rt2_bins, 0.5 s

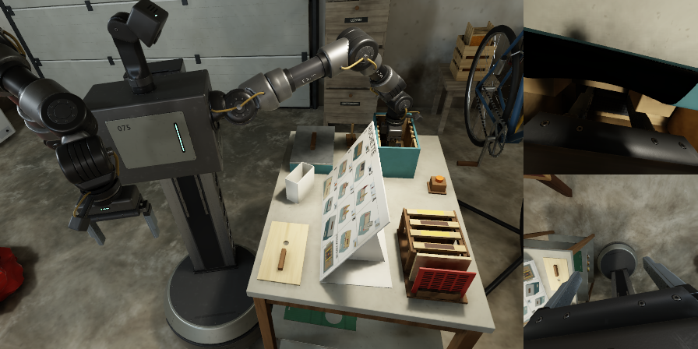R 457 -10 311, 0 0 -100, 0 -100 0, 110. L -77 810 26, 0 -1 -100, 95 -30 0, 57. Base. Camera 957 297 846, -77 0 -64, 9 99 -10

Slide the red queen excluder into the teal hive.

0 128 128 128 128 128 128 0 128 128 181 128 128 128 123 128 128 128
